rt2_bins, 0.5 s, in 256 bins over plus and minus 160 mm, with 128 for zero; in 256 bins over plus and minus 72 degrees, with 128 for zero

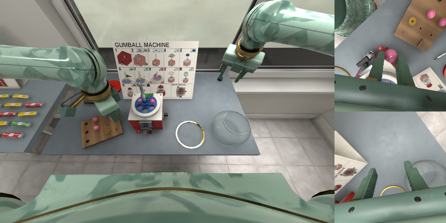R 518 -264 228, 18 -11 -98, -50 -87 1, 54. L 355 198 188, -5 7 -100, 78 62 1, 23. Base. Head 0 60. Camera 157 0 557, 50 0 -86, -1 -100 0

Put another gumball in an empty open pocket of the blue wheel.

0 128 128 128 128 128 128 130 153 54 146 128 128 59 209 128 128 128 128 128
